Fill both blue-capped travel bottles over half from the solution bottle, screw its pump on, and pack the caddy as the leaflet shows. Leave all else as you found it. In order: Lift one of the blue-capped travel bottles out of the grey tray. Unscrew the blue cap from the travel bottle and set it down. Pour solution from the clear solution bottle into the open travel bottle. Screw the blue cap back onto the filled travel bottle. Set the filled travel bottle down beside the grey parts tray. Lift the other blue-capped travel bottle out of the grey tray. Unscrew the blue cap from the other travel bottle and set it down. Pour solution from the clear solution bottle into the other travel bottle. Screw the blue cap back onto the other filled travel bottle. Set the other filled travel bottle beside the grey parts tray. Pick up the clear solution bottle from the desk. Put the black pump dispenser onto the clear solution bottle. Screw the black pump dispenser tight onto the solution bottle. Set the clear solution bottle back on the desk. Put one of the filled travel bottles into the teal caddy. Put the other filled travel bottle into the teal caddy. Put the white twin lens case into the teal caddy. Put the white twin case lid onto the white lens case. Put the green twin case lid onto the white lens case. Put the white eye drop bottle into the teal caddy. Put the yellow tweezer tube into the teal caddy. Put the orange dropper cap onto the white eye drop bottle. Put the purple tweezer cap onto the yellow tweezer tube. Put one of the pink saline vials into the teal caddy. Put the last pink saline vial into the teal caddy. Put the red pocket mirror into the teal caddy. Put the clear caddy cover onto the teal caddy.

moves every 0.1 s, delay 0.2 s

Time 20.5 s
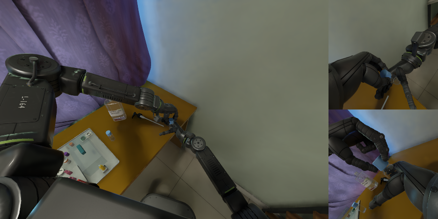C549 R497633334400504505506505600080t513490603i518589604m503590605r489590602l476588586e569627240 L509620334511599491415505448016t512476604i520448605m504447605r491464547l482465543e418546315 E514549

Rt500498500i500496501m500493500r500494500l500496503
Ri500493502m500480500r500485502l500487506
Ri500479504m500478501r499476502l498482507
Ri501475502m499483501r498477500l497478505
Ri501475500m500478494r500477497l499478503
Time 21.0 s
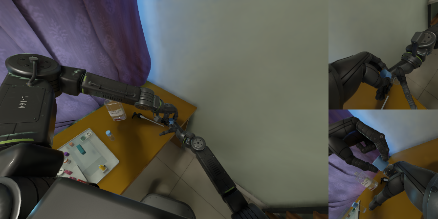C549 R497633334400504505506505600079t512488602i518583606m503576606r489579603l476579590e568627240 L509620334511599491415505448016t513477604i520448605m504447605r491464547l482465543e418546315 E514549

Ri500476496m501478492r501478494l503479500
Ri499477493m501479490r502479492l506481497
Ri498480492m501482488r503481489l508482494
Ri498486492m501484486r503483487l507483492
Ri499491493m501486485r503485486l506485491
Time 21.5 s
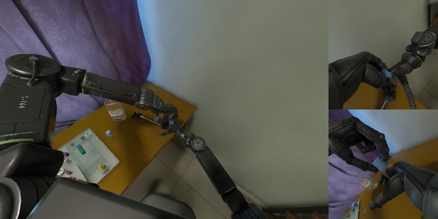C549 R497633334400504505506505600041t513488603i518542603m504543597r489542597l478545592e568627240 L509620334511599491415505448016t513477604i520448605m504447605r491464547l482465543e418546315 E514549

Ri499495494m500488483r502487484l505490491
Ri499496494m500493485r501490485l504494493
Ri500497494m500497488r500495488l503496494
Ri500497494m500501492r500498490l503498494
Ri500497493m500502493r500501492l502499494
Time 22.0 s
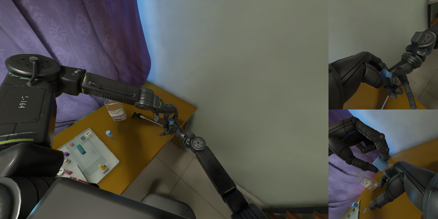C549 R497633334400504505506505600025t513488602i516528590m505524570r493520572l485525578e568627240 L509620334511599491415505448016t513477604i520448605m504447605r491464547l482465543e417546315 E514549

Ri500498493m500503493r500502493l502499495
Ri500499493m500503494r500502493l502499494
R501499499i500499493m500504494r499503494l502500494
Ri500500493m500504495r499503494l502500494
Ri500500493m500504495r499504495l502501494 Lm501508496
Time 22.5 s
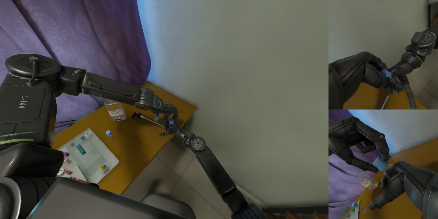C549 R497633334400504505506505600025t513488602i516525579m505528560r493523560l485522568e568627240 L509620334511599491415505448016t513476604i520448605m504447605r491464547l482465543e418546315 E514549

R501500499i500501493m500504495r499504495l501501494
Ri500501494r499504495l501501494
Ri500501494r499504495l501501494
Ri500502494r500504495l501502494 Lt500491498i499506499m500504499
Ri500502494m500503495r500504495l501502494 Lt500500499i500501500m500501500
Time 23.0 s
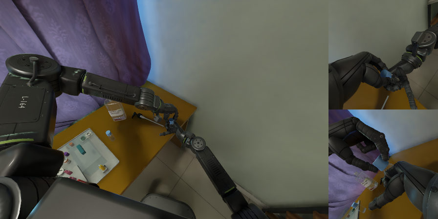C549 R497633334400504506506505600027t513488602i516526569m505530559r492527554l485523560e568627240 L509620334511599491415505448016t513477604i520448605m506447605r491464547l482465543e418546315 E514549

Ri500503494l500502495 Lt500501500i500499500m500499500
Lt500501500i500499499m500499499
Lt500502500i500498499m500498499
Lt500503500i500498500m500498500
Ri501504495r499505497l500503495 Lt500505500i499492500m500494500r500501503l500500501
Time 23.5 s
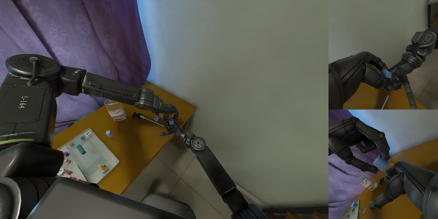C549 R497633334400504506506505600029t513488602i516529560m504530558r492527552l484526553e568627240 L509620334511599491415505448021t513479604i520445605m506444605r491464547l482465543e418546315 E514549

Lt500503500m500494500l501502503
Rl500504496 Li500496499m500496500r500502506l501502504
Rr499505496l500504496 Li500499500r500500504l500501502
Rr499504495l501504496 Lr500500503l500500501
Rr500504494l501505496 Ll500500501
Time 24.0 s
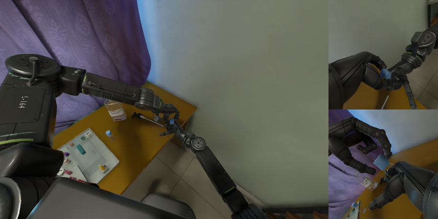C549 R497633334400504505506505600030t513488602i517531559m505530558r492529553l482528549e568627240 L509620334511599491415505448032t513483604i520438605m506438605r491466551l482467546e417546315 E514549

Lr500500502
Ll500500501
Rr499505496l500504497 Ll500500501
Rr499504495 Lr500501501l501500501
Rl500504497 Ll501500501
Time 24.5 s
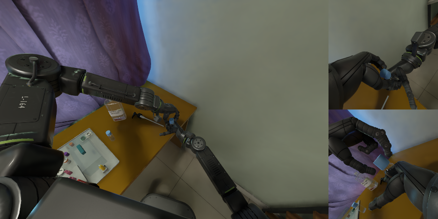C549 R497633334400504505506505600030t513488602i517531559m505530558r492529552l482530547e568627240 L509620334511599491415505448032t513483604i520438606m506438605r491465554l482467548e417546315 E514549

Rr500504494l500505497 Ll501500501
Rl501505498 L501499498l500500501
Rr501504494l502505498 Ll500500501
Rr499505497l504497503
Rl505497503
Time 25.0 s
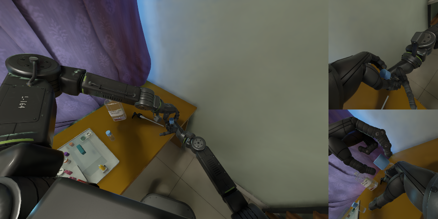C549 R497633334400504505506505600030t513488602i517531559m505530558r492528552l480534544e568627240 L509620334511599491415505448032t513483604i520438606m506438605r491466555l482467550e418546315 E514549

Rl505497503
Rl505497503
Rt500511502i500503494m500504495r499504495
Rt500526502l505497503
Rt500537502r499504494l503501500
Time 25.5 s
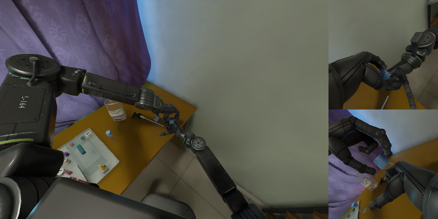C549 R497633334400504505506505600030t513488602i517532559m505530558r492528553l481530546e568627240 L510620334511599491415505448032t513483604i520438606m506438605r491466555l482467550e418546315 E514549

Rt502542498m499504494r500504493l500504497
Rt505543489l499504498
Rt507541479m499504493r500504493l499504498
Rt507531478l499505499
Rt506524477m501503492l500505498
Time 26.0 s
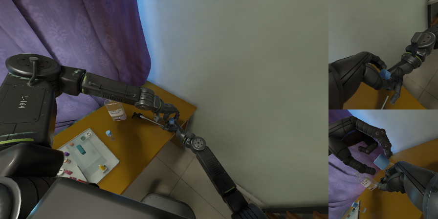C549 R497633334400504505506505600000t515541601i517533559m504531558r492528552l481529547e568627240 L510620334511599491415505448032t513483604i520438606m506438605r491466555l482467550e418546315 E514549

Rt506520479i500501494r500504494l501505498
Rm502503492l503503498
Rm501504493r499505495l504501498
Rm500504495r499505496l506498499
hold
